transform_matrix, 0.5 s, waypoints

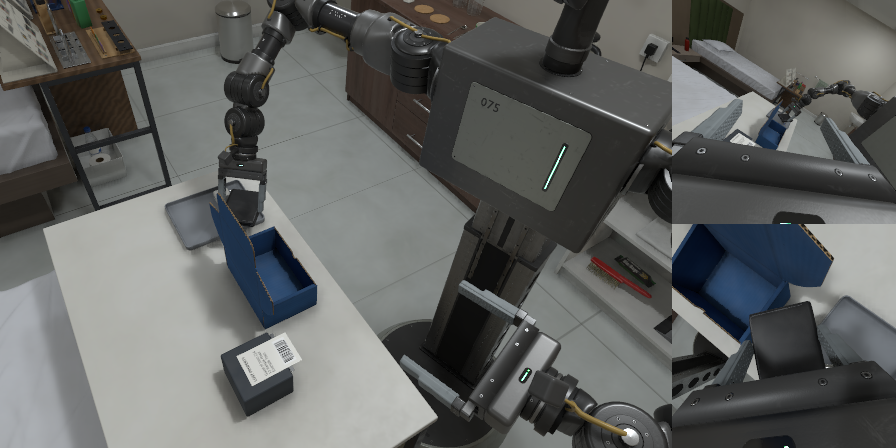R 334 -536 132, 38 28 -88, 56 -83 -2, 89. L 527 113 507, 0 -100 -7, -97 -2 26, 110. Base. Camera 861 216 1014, -53 -44 -72, -67 74 5
right matrix: 0.736 0.558 0.384 0.334 0.485 -0.830 0.276 -0.536 0.473 -0.017 -0.881 0.132; gripper: 0.089
left matrix: 0.257 -0.966 0.000 0.527 -0.067 -0.018 -0.998 0.113 0.964 0.256 -0.070 0.507; gripper: 0.110
base: 0.000 0.000 0.000

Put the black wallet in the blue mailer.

right matrix: 0.893 0.095 0.440 0.353 0.078 -0.995 0.057 -0.452 0.444 -0.017 -0.896 0.136; gripper: 0.083
